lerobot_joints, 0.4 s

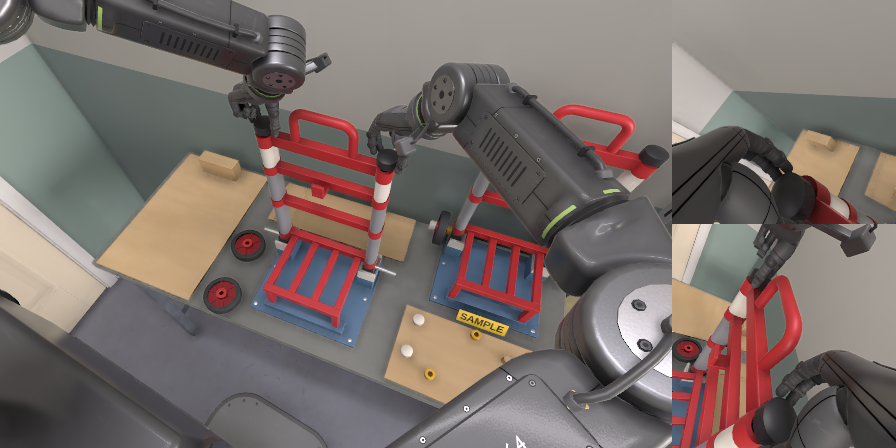R joints 110 38 -106 86 118 -52 -21, 581 -97 458, 0 0 -100, 48 88 0, 44, tips 12 11 105, 20 68 105, 5 68 106, -8 33 55, -18 33 50. L joints 134 6 -141 87 111 -81 128, 555 133 459, 0 0 -100, -32 -95 0, 44, tips 13 -11 105, 20 -68 105, 6 -68 106, -8 -34 55, -18 -33 50. Torso joints 822. Base. Camera 162 -223 890, 50 27 -83, 47 -88 0
{"right_j1.pos": 109.7, "right_j2.pos": 37.8, "right_j3.pos": -106.3, "right_j4.pos": 85.9, "right_j5.pos": 117.9, "right_j6.pos": -51.8, "right_j7.pos": -20.6, "right_grip.pos": 55, "right_thumb_x.pos": 12.2, "right_thumb_y.pos": 11.0, "right_thumb_z.pos": 104.6, "right_index_x.pos": 19.5, "right_index_y.pos": 68.2, "right_index_z.pos": 105.3, "right_middle_x.pos": 5.5, "right_middle_y.pos": 67.6, "right_middle_z.pos": 105.6, "right_ring_x.pos": -8.2, "right_ring_y.pos": 33.3, "right_ring_z.pos": 55.0, "right_little_x.pos": -18.2, "right_little_y.pos": 32.8, "right_little_z.pos": 49.8, "left_j1.pos": 133.7, "left_j2.pos": 5.6, "left_j3.pos": -141.2, "left_j4.pos": 87.1, "left_j5.pos": 111.3, "left_j6.pos": -81.1, "left_j7.pos": 127.9, "left_grip.pos": 55, "left_thumb_x.pos": 12.9, "left_thumb_y.pos": -10.9, "left_thumb_z.pos": 104.8, "left_index_x.pos": 19.6, "left_index_y.pos": -67.7, "left_index_z.pos": 105.5, "left_middle_x.pos": 5.7, "left_middle_y.pos": -67.7, "left_middle_z.pos": 105.5, "left_ring_x.pos": -8.2, "left_ring_y.pos": -33.9, "left_ring_z.pos": 55.4, "left_little_x.pos": -18.2, "left_little_y.pos": -33.1, "left_little_z.pos": 50.2, "t1.pos": 822.0, "forward.pos": 0.0, "left.pos": 0.0, "turn_left.pos": 0.0}

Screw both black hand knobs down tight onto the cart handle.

{"right_j1.pos": 112.0, "right_j2.pos": 38.0, "right_j3.pos": -109.1, "right_j4.pos": 88.6, "right_j5.pos": 114.1, "right_j6.pos": -48.9, "right_j7.pos": -11.2, "right_grip.pos": 40, "right_thumb_x.pos": 12.2, "right_thumb_y.pos": 16.0, "right_thumb_z.pos": 104.6, "right_index_x.pos": 19.5, "right_index_y.pos": 62.2, "right_index_z.pos": 105.3, "right_middle_x.pos": 5.5, "right_middle_y.pos": 60.4, "right_middle_z.pos": 105.6, "right_ring_x.pos": -8.3, "right_ring_y.pos": 33.5, "right_ring_z.pos": 54.3, "right_little_x.pos": -17.9, "right_little_y.pos": 32.5, "right_little_z.pos": 49.4, "left_j1.pos": 134.7, "left_j2.pos": 7.2, "left_j3.pos": -140.8, "left_j4.pos": 90.2, "left_j5.pos": 108.3, "left_j6.pos": -78.2, "left_j7.pos": 124.9, "left_grip.pos": 41, "left_thumb_x.pos": 12.9, "left_thumb_y.pos": -15.9, "left_thumb_z.pos": 104.8, "left_index_x.pos": 19.6, "left_index_y.pos": -62.7, "left_index_z.pos": 105.5, "left_middle_x.pos": 5.7, "left_middle_y.pos": -61.7, "left_middle_z.pos": 105.5, "left_ring_x.pos": -8.2, "left_ring_y.pos": -33.9, "left_ring_z.pos": 55.5, "left_little_x.pos": -18.1, "left_little_y.pos": -33.1, "left_little_z.pos": 50.3, "t1.pos": 822.0, "forward.pos": 0.0, "left.pos": 0.0, "turn_left.pos": 0.0}
